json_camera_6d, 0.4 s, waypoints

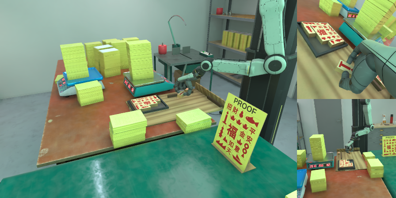R 219 -28 1367, -10 92 37, -74 -32 59, 13, tips 22 34 129, 23 77 131, 8 54 76, -13 52 68. Base. Camera 1439, -4 -90 -44
{"arm": {"position": [0.219, -0.028, 1.367], "rotation": [-0.659, 0.216, -0.720, -0.745, -0.319, 0.586], "gripper": 0.013, "thumb": [0.022, 0.034, 0.129], "index": [0.023, 0.077, 0.131], "middle": [0.008, 0.054, 0.076], "ring": [-0.013, 0.052, 0.068]}, "base": [0.000, 0.000, 0.000]}

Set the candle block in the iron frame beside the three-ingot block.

{"arm": {"position": [0.074, -0.017, 1.331], "rotation": [-0.883, 0.098, -0.459, -0.431, -0.555, 0.712], "gripper": 0.000, "thumb": [0.023, 0.043, 0.125], "index": [0.025, 0.067, 0.127], "middle": [0.008, 0.053, 0.077], "ring": [-0.013, 0.052, 0.068]}, "base": [0.000, 0.000, 0.000]}
